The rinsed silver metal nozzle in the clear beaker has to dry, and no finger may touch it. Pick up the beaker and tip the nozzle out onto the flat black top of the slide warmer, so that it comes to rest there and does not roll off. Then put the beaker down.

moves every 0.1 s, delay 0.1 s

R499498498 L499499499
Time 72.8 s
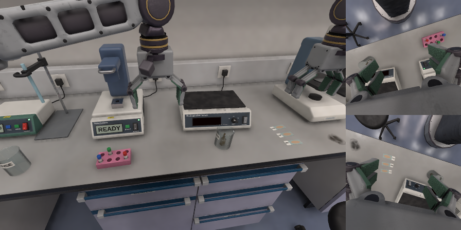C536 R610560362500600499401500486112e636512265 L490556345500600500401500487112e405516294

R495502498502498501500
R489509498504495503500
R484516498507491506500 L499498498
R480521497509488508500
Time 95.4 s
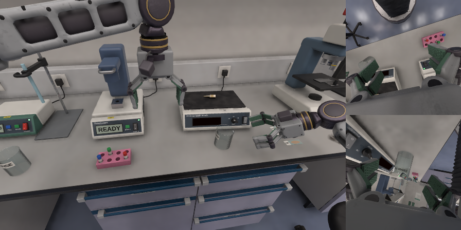C536 R576600361416550522474500403112e641593252 L489556345500600500401500487112e405516294

hold
hold
hold
hold
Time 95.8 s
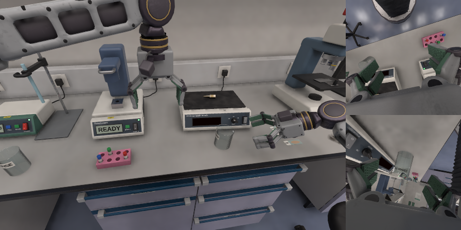C536 R576600361416550522474500403112e641593252 L490556345500600500401500487112e405516294

hold
hold
hold
hold
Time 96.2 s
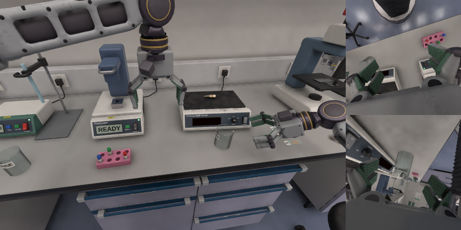C536 R576600361416550522474500403112e641593252 L490556345500600500401500487112e405516294

done
